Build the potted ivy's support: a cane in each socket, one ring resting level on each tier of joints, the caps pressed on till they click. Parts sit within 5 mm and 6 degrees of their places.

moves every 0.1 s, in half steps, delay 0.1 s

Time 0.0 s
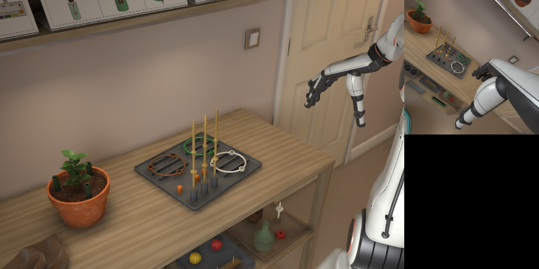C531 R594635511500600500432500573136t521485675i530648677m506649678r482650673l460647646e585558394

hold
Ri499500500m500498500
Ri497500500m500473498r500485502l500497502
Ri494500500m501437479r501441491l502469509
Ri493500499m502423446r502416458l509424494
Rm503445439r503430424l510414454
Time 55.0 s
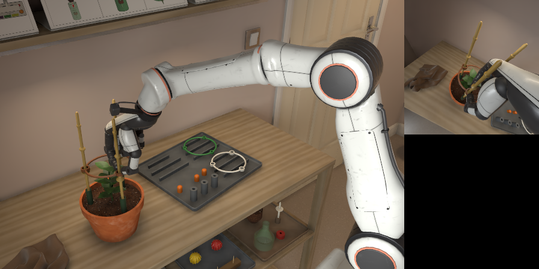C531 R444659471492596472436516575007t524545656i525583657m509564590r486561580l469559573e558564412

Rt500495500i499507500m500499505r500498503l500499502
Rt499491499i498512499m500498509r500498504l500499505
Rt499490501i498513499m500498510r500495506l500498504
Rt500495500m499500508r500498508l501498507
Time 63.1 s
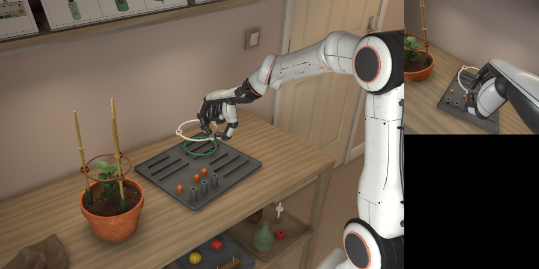C531 R505660518479597487431494572004t524547655i526580658m509564589r486560580l469559573e577561418

R445418444498500499500
R445418444
R443418444498500500500
R445418446498500500500
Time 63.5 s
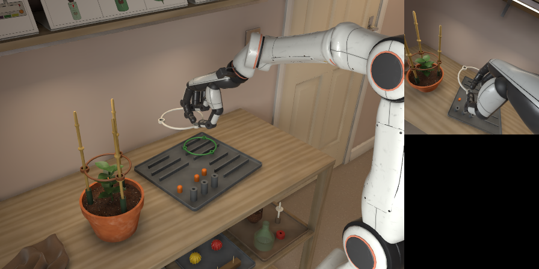C531 R493642506480597487432496573004t524547655i526580658m509564589r485561579l468559572e579559406

R445420446498500499500
R443420444
R441424445
R439426445498500500500
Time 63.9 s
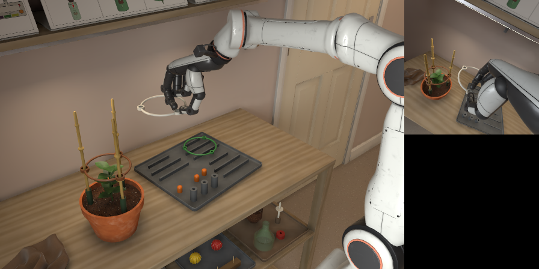C531 R480625494481597486432497573004t524547655i526580658m509564589r485561579l468559572e581558400

R434428442
R428438444498500500500
R422446445498500499500
R415466447
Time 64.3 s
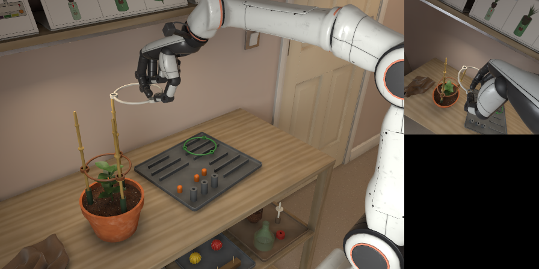C531 R465610482481597486433498574004t524547655i526580658m509564589r485561579l468559572e580558400

R412486452498500500500
R420504460
R436516468
R467524482
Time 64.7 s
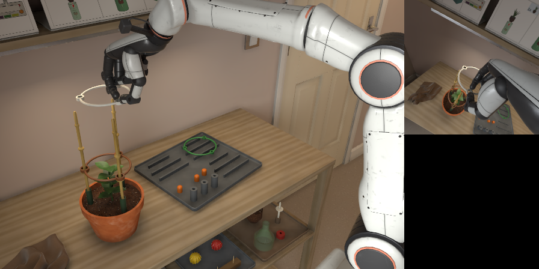C531 R446609472482597485433500574004t524547655i526580658m509564589r485561579l468559572e571560404

R490526494
R502516500
Rt501508497i501492496m500500499
Rt501505498i501495497
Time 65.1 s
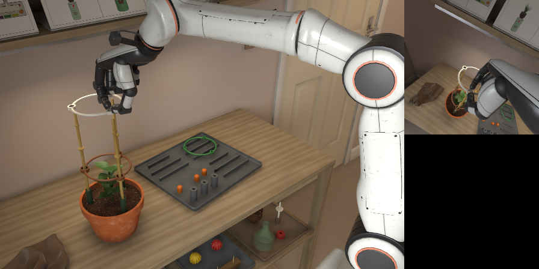C531 R443613470482597484433499574004t524547655i526580658m509564589r485561579l468559572e568560405

Rm500499500l501500501
hold
Rm500500501
R504500501
R507500502m500500501r500499500
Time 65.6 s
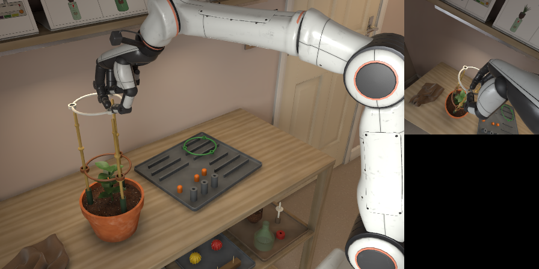C531 R443613470481597484433499574003t525547655i526580658m509564589r485561580l469559573e569560405

hold
hold
hold
R505500497503500505500
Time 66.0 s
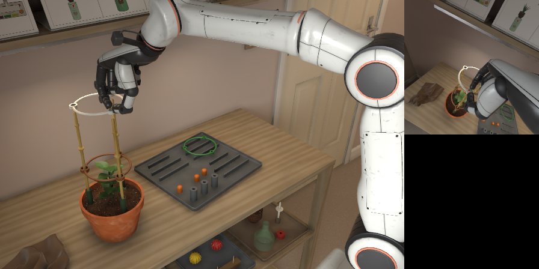C531 R443613471481597484433499574003t525547655i526580658m509564590r485561580l469559573e569560405

R507504494506500509500
R507508496
R504514499
R502520500
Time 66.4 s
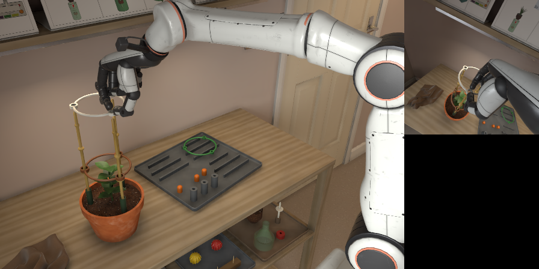C531 R444614470478597487433494574003t525547655i526580657m509564590r485561580l469559573e572559403

R502520500
R504520499
R504522501
R504528501
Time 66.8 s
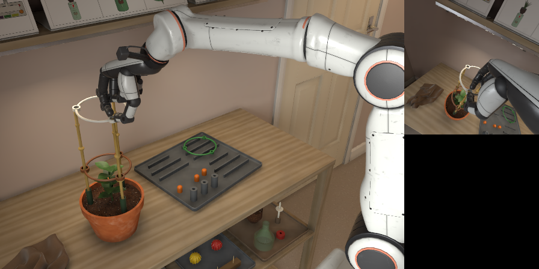C531 R444619470478597487433495574003t525547655i526580657m509564590r485561580l469559573e572559403

R502534500500500502500
R504544499
R504550499t500506498i500495499
R504554499t500504499i500496499m500500499r500501499
